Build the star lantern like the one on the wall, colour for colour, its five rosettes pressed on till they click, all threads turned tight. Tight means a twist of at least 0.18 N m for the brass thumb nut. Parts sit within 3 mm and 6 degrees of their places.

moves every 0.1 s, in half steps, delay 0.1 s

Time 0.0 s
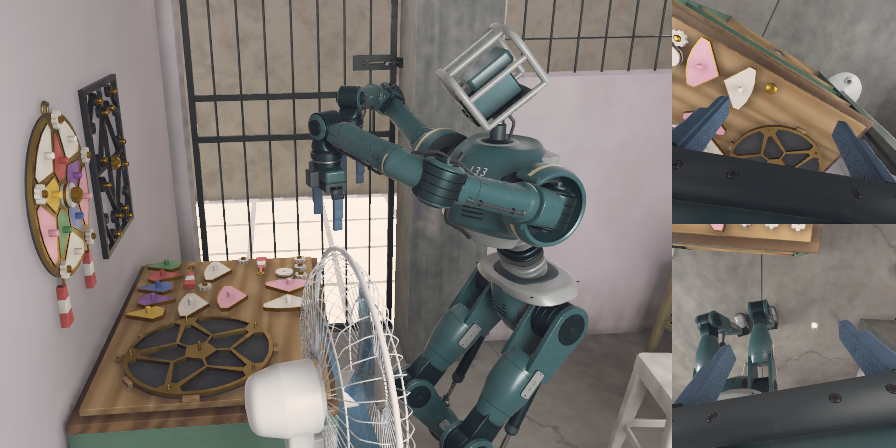C520 R508621677500600500463499593110e539578745 L492623591500600500537500407110e546586542

hold
L490500497498500504500
L476498490495500514500
L450494482490502527500
L420486472485504543500
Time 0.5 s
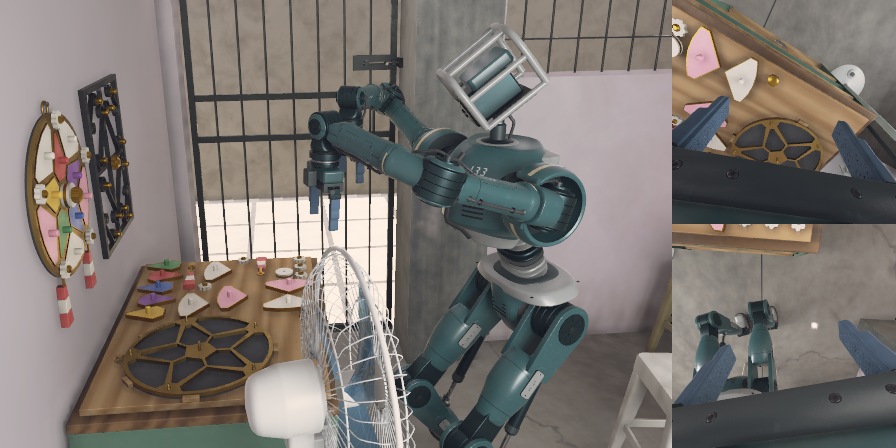C520 R508621677500600500463500593110e539578745 L488622589493600497537500407110e546585542

L401474466480504554500
L391458463479504560500
L394442466479504562500
L400428469477504564500
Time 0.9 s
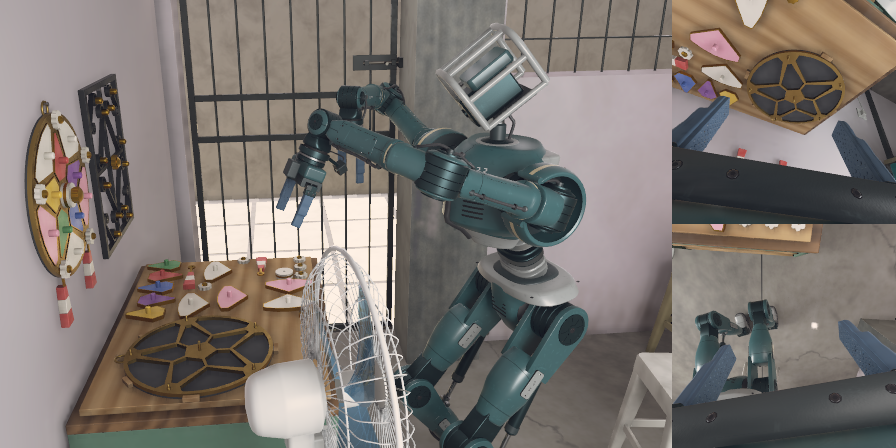C520 R508621677500600500463499593110e539578745 L467615582455588484534500406110e547582543

L411420473476504562500
L423414479479504560500
L445426486483504547500
L466448490489502533500
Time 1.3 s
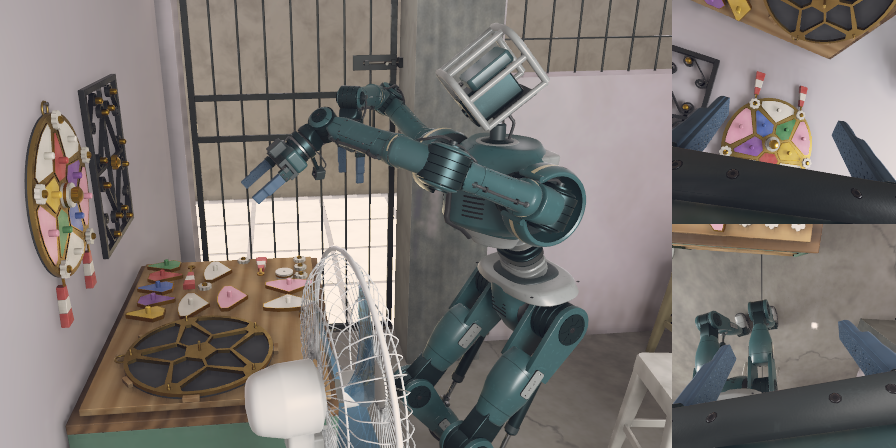C520 R508621677500600500463499593110e539578745 L449598576422556473531498405110e548579543

L482470496494502519500
hold
hold
hold
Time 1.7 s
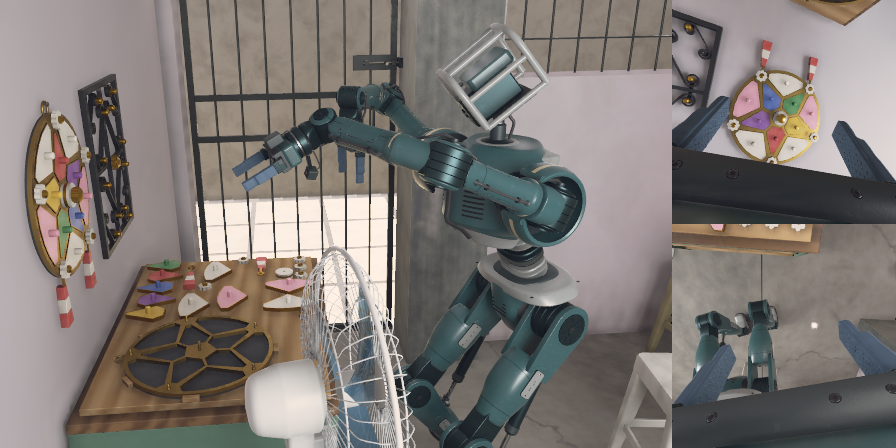C520 R508621677500600500463499593110e539578745 L446593575416546472530498405110e549577543

R500496500 L500498500
R500488500e500488500 L500488500e501486502
R500476500e500474500 L500476500e501472502
R500464500e500464500 L501464502e500462500
R500456500e500458500 L501456502e500458500
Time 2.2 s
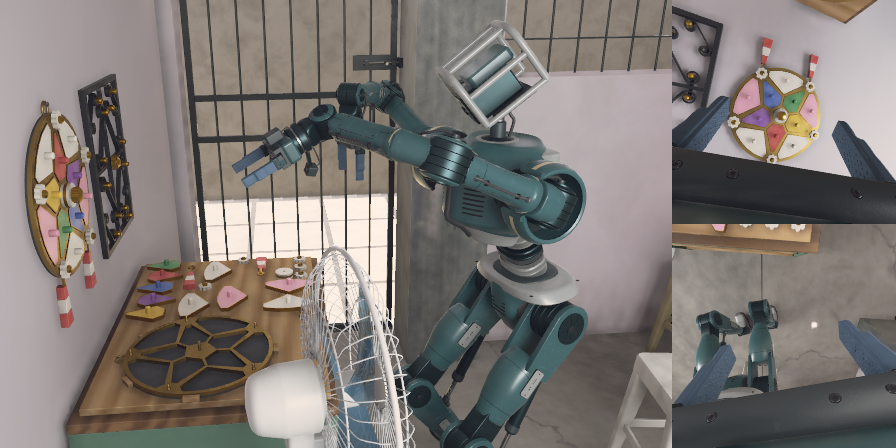C520 R508618677500600500463500593110e539576744 L446590575416546472530498405110e549574544

R500448500e502452499 L500446500e500454503
R500452500e502454499 L500452500e501456502
R500458500e500458500 L500458500e500458500
R500456500e500458500 L500458500e500458500
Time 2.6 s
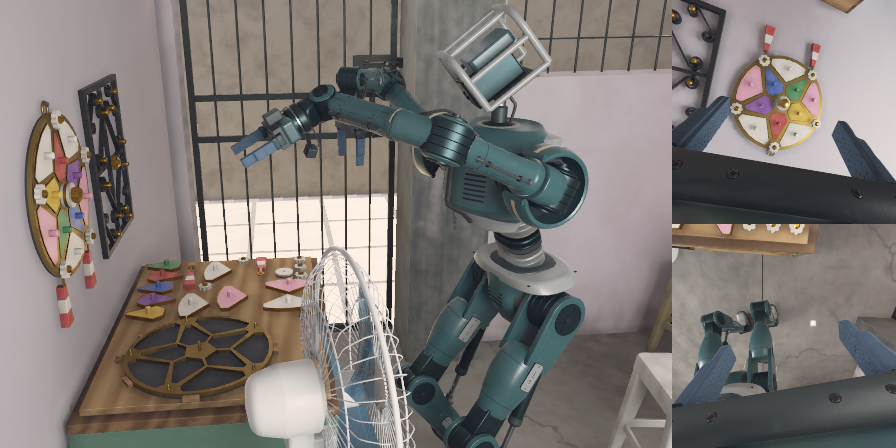C520 R508607677500600500463499593110e539566744 L446579575416546472531498405110e549565544

R500458500e500460500 L500460500e500458500
R500460500e500460500 L500460500e500460500
R500460500e500460500 L500458500e500460500
R500462500e500460500 L500460500e500460500
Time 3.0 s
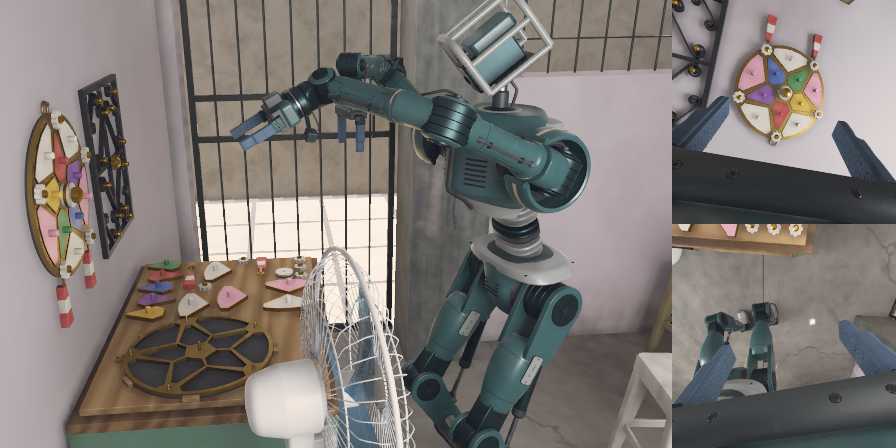C520 R508598677500600500463499593110e539557744 L446570575416546472530498405110e549556544

R500462500e500460500 L500462500e500460500
R500462500e500460500 L500462500e500460500
R500460500e500460500 L500460500e500460500
R500460500e500460500 L500460500e500460500
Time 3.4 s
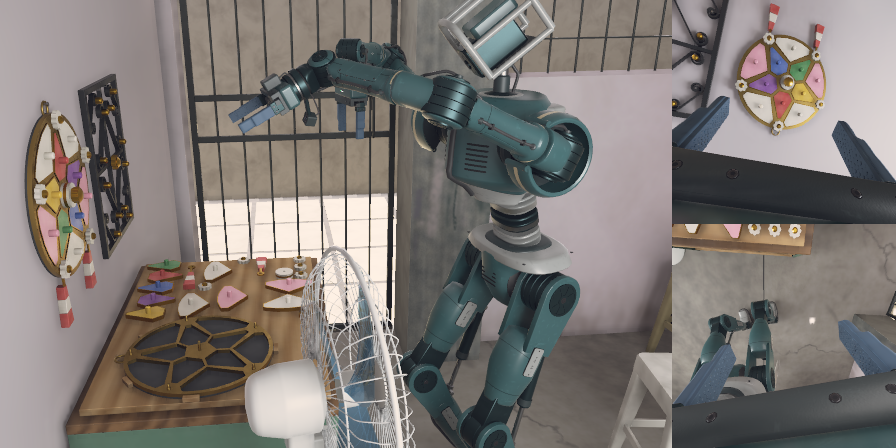C520 R508590677500600500463499593110e539548744 L446563575416546472530498405110e549547544

R500462500e498462501 L500462500e500462500
R500462500e498462501 L500462500e500462500
R500464500e498462501 L500464500e499462498
R500472500e497464502 L500472500e498464497
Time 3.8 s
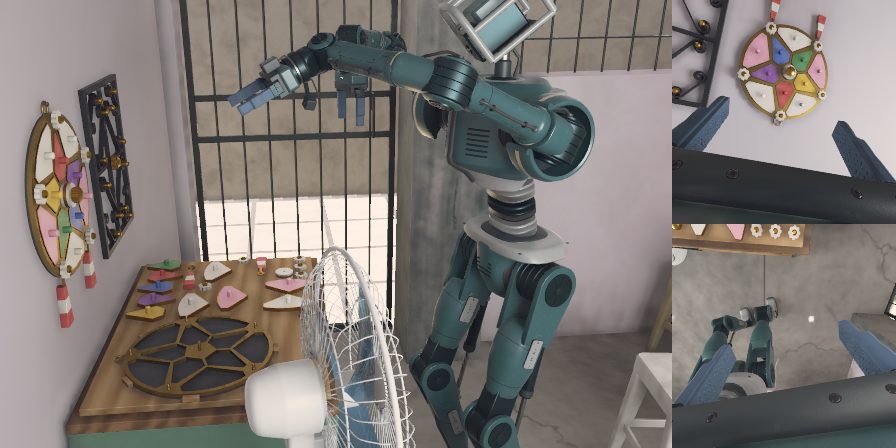C520 R508581677500600500463500593110e539539744 L446553576416546472530498405110e549538544

R500484500 L500484500e499476498
hold
hold
hold
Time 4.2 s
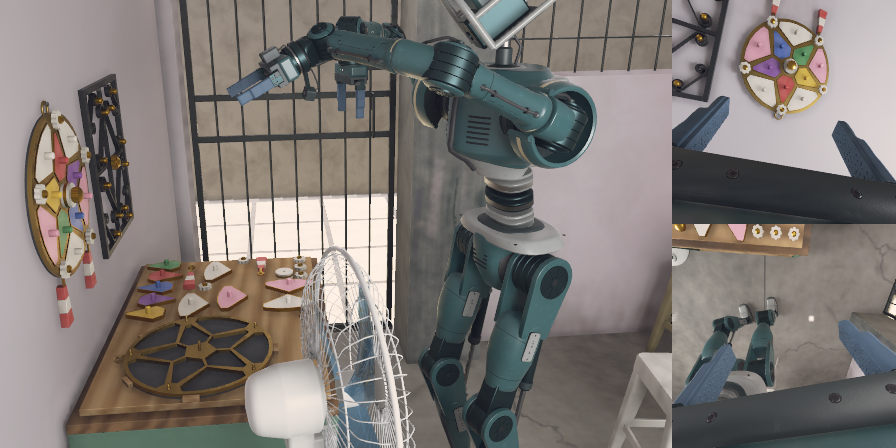C520 R508577677500600500463500593110e538535745 L446549576416546472530498405110e549533543

hold
hold
B500500499
B501500495
B503500488
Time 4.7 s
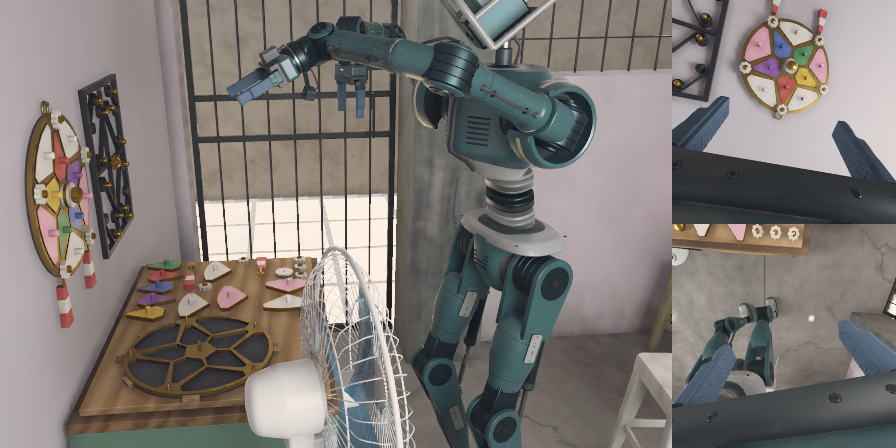C520 R508577677500600500463500593110e539535745 L446549576416546472530498405110e549533544

B504500481
B506500474
B507500467
B509501460
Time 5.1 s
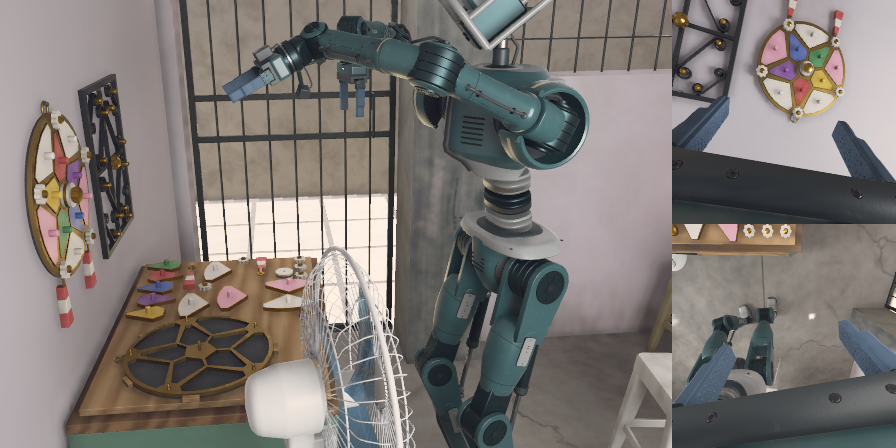C520 R509577682500600500470499595110e543535747 L440549585414546478524498403110e543533546

B510501454
B511500448
B512500443
B513500438
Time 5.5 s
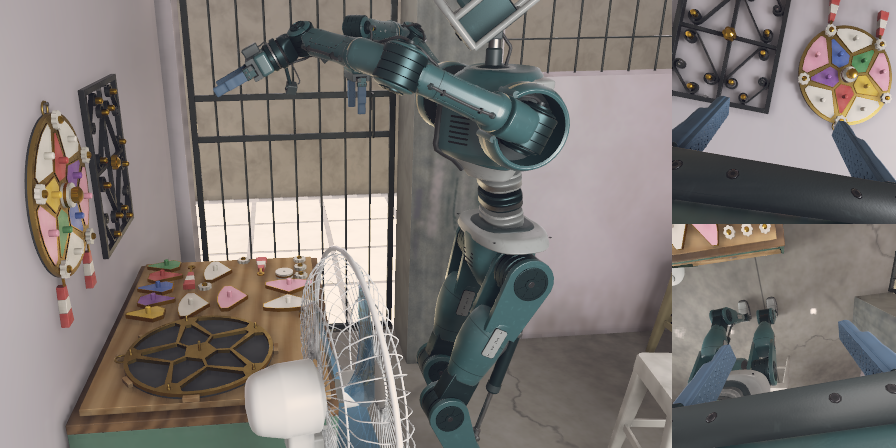C520 R513577694500600501484499599110e555535753 L431549608412546490510498400110e528533553

B514500433
B516500428
B516500425
B517500422
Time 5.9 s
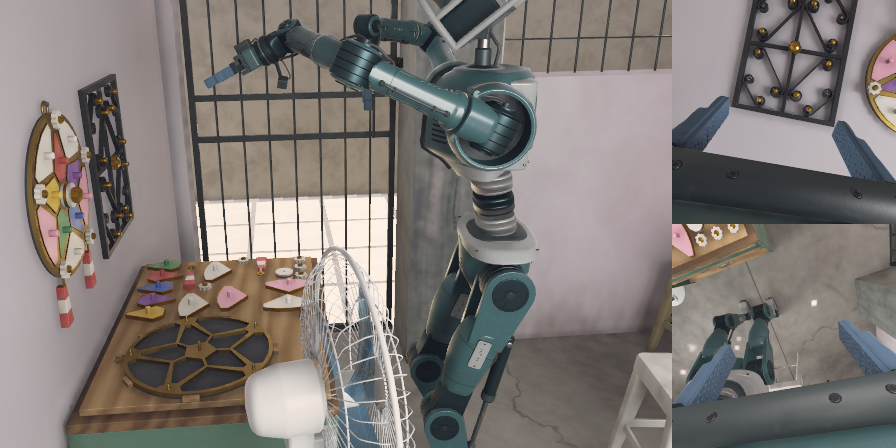C520 R522577709500600500505500600110e575535758 L424549642412546509489498401110e507533568

R500500500 B517499420
B518499419
B518500418
B518500416
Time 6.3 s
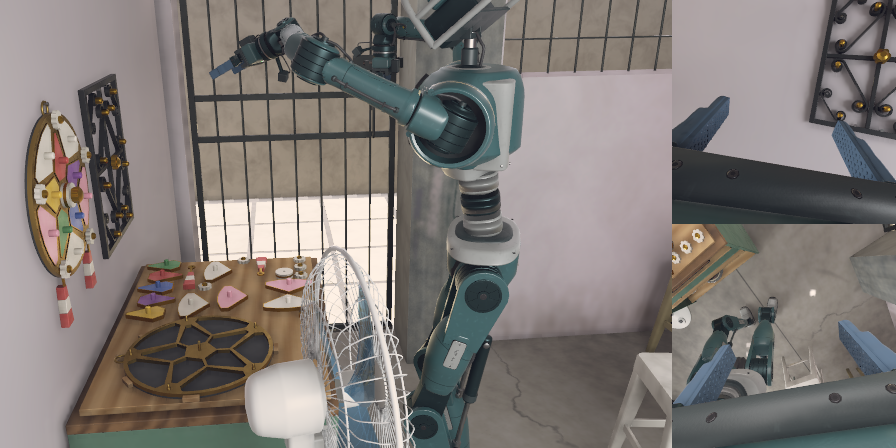C520 R535577724500600500529500596110e598535758 L424549683416546530465498406110e488533590

B518500416
B518500417
B517500418
B517499419
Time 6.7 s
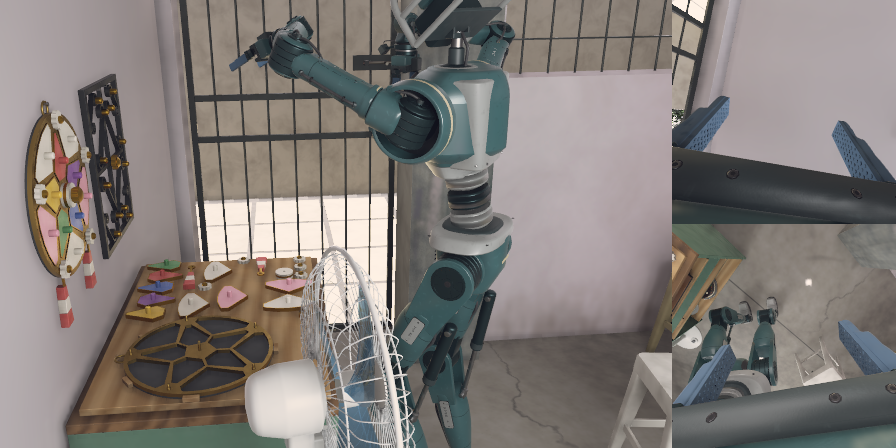C520 R553577735500600500552500585110e623535753 L435549724427546550443498418110e473533618

B517499422
B516500425
B515500429
B515500432
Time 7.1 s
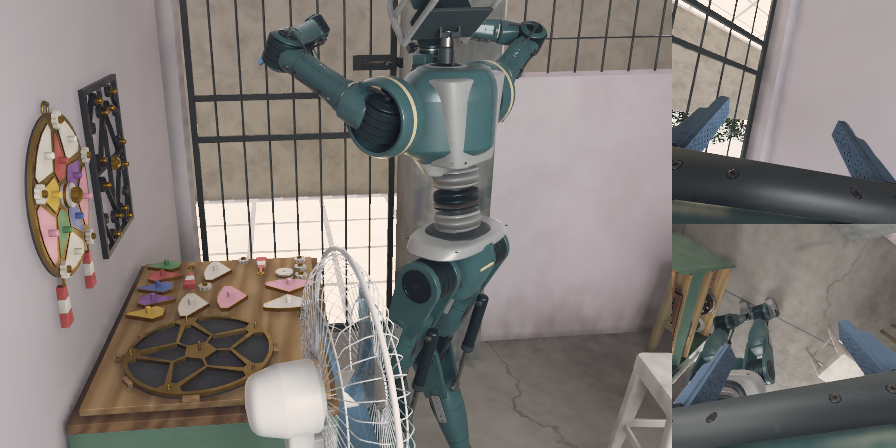C520 R572577742500600500570500571110e644535742 L454549758440546566425498434110e467533647

B514500437
B512500443
B511500448
B510501454
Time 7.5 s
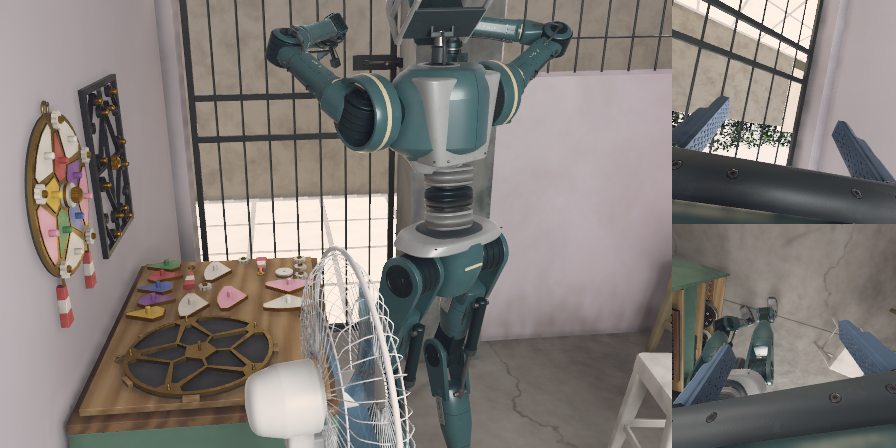C520 R586577744500600500581500558110e659535730 L472549779452546575415498447110e466533671

B508501460
B507500467
B506500473
B505500480
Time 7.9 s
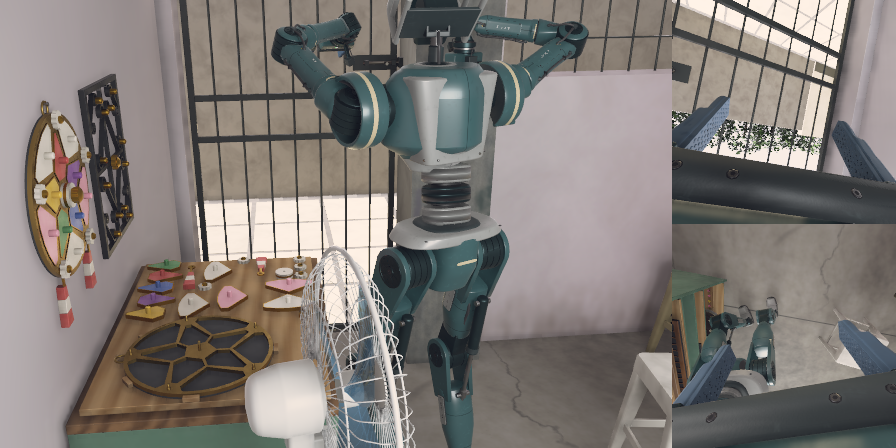C520 R597577743500600500588500547110e667535721 L489549794463546581409498459110e469533686

B503500487
B501500494
hold
hold
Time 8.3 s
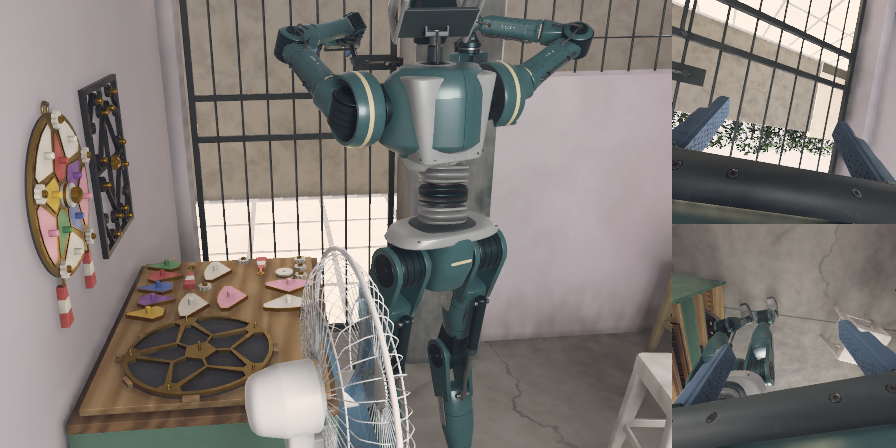C520 R600577743500600500590500544110e669535718 L494549797466546582407498462110e470533692

hold
hold
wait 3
L500504500500500497500
L500510500500498493500
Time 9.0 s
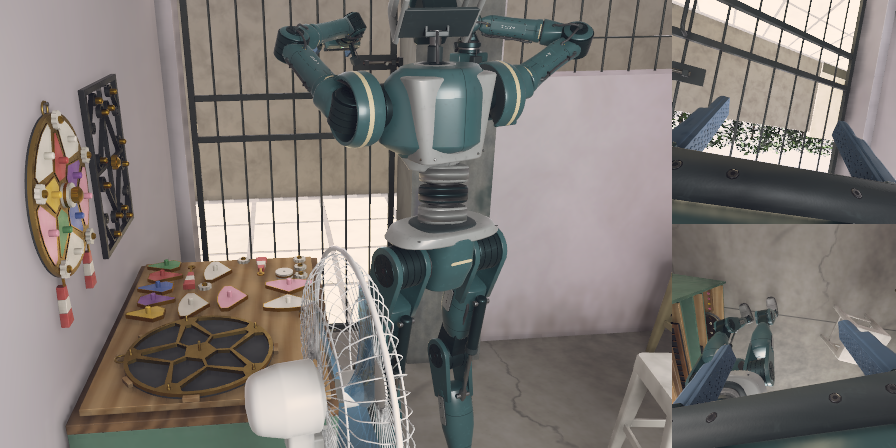C520 R600577743500600500590499544110e669534718 L494549797466546582407498462110e470533691

L502518499499496486500
L502526499501494477500e489524505
L500534497500490470500e485534506
L499542496500488466500e483538507
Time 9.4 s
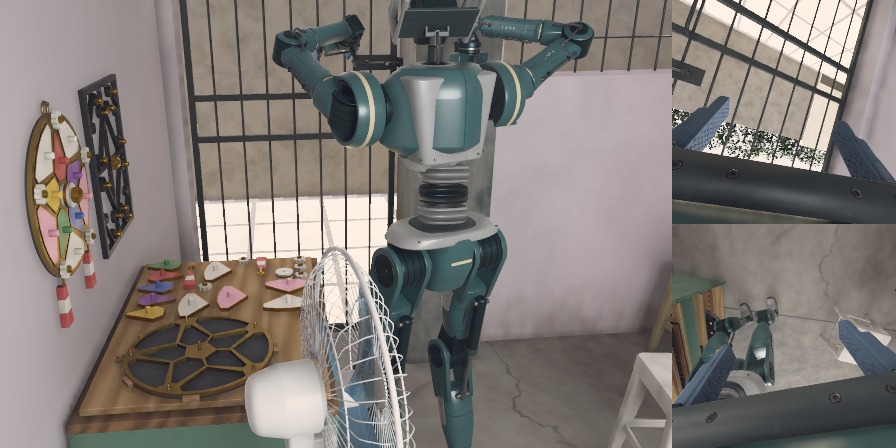C520 R600577743500600500590500544110e669535718 L494554797469550581410511459110e468536692

L500548493498486460500e480544507
L499554491499482454500e479550505
L493560490498476447500e477554502
L492562489498472442500e474564499
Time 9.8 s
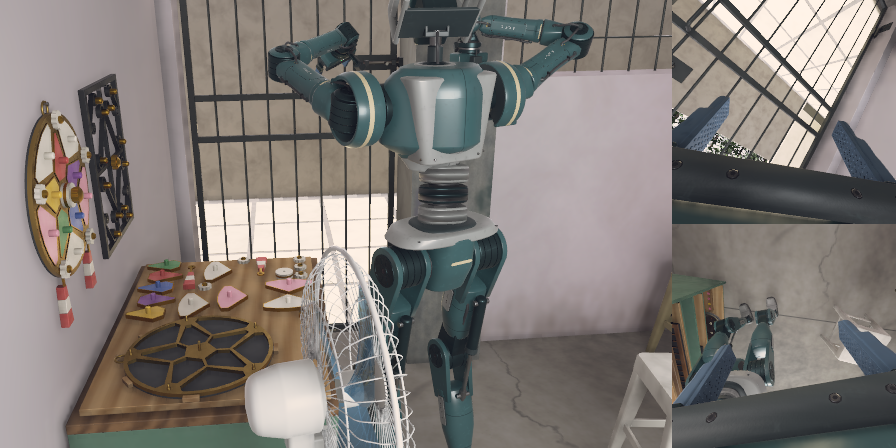C520 R600577743500600500590500544110e669535718 L493565795477560577423538448110e464546693

L488566484495468439500e477568499
L483572480493464436500e475576493
L479574478493460433500e475580489
L471576474492454431500e475582483
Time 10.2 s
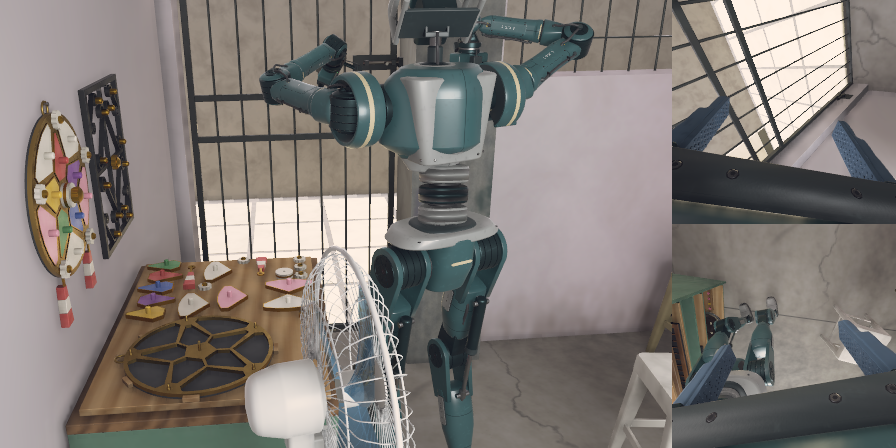C520 R600577743500600500590500544110e669535718 L491580791489570570464563431110e459560693

L463580470488448429500e478586476
L459582463485442429500e482594469
L452586458484436430500e485592462
L445592451481432430500e483588453
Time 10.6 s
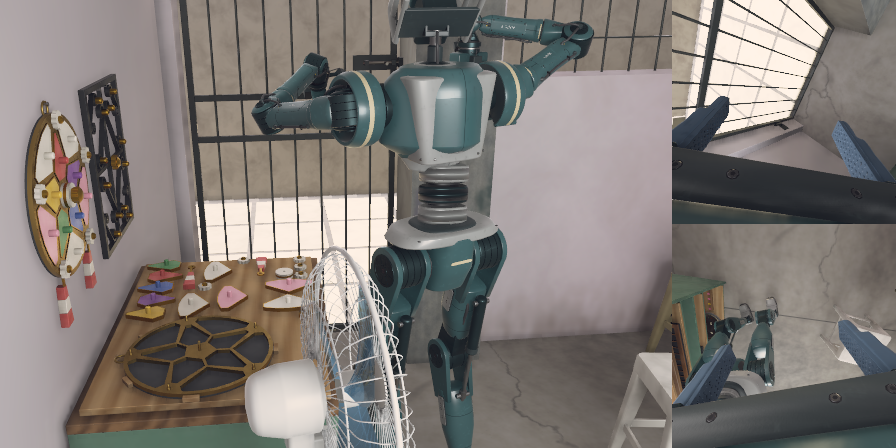C520 R599577743500600500590500544110e669534718 L484595785501577563520562424110e454579687

L437592444479428431500e487588445
L433594435477424435500e491588437
L430594427475422439500e494582430
L426594418475418442500e495574425
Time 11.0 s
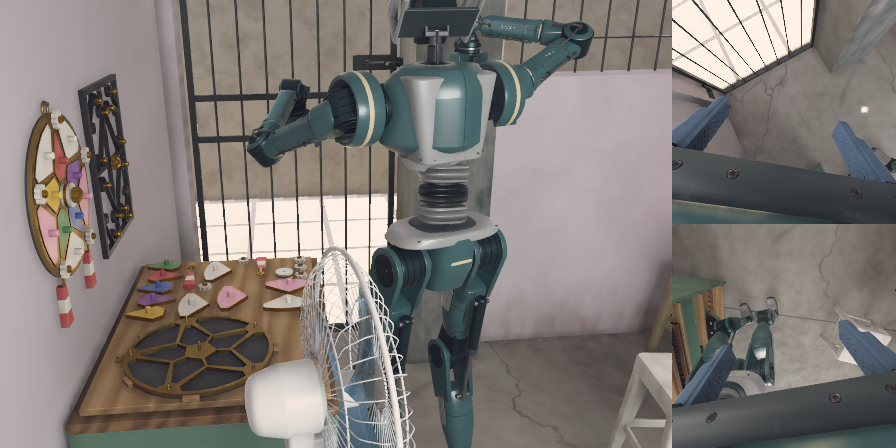C520 R599577743500600500590500544110e669535718 L469618771511584553586519452110e451599675

L423596408472416444500e500568418
L423592400471416450500e503560416
L424588392470414455500e504552413
L425584384469412458500e506544409
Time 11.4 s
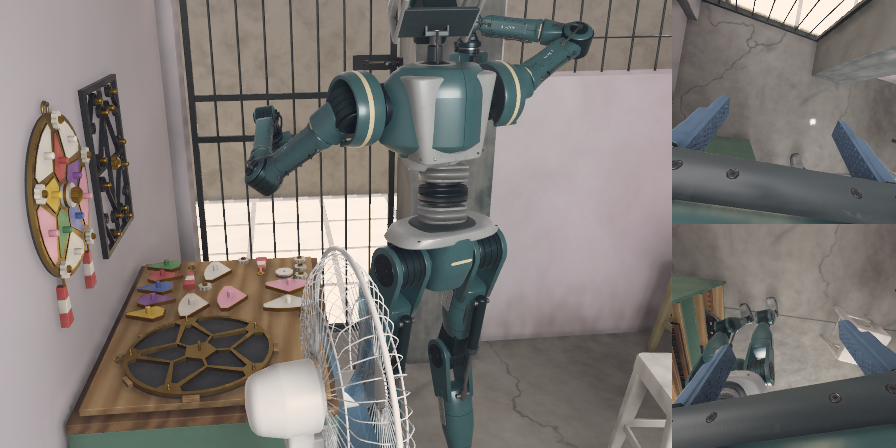C520 R599577743500600500590500544110e669534718 L452638750515588544596476514110e451614658

L429576379470414462500e507536411
L431568375469416468500e507526411
L437560373471420474500e508518413
L441550372472422478500e509510417
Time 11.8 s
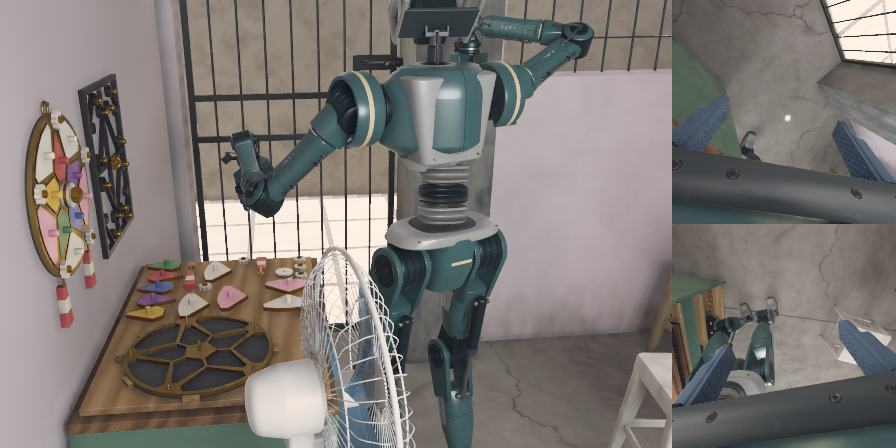C520 R599577743500600500590500544110e669535718 L437654723514593534559464573110e452622638

L445540374473424483500
L451530378473428487500
L455522384475432489500
L460514391475436493500
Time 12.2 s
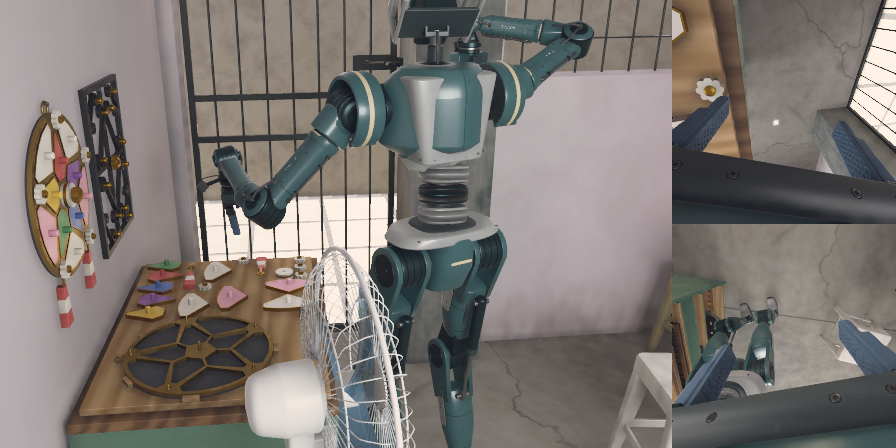C520 R599577743500600500590500544110e669535718 L425662696510597523505477597110e454623620

L463508398478440496500e505486442
L469502406482446499500e503482446
L473498416483452500500e503482453
L476494426484458502500e502482462
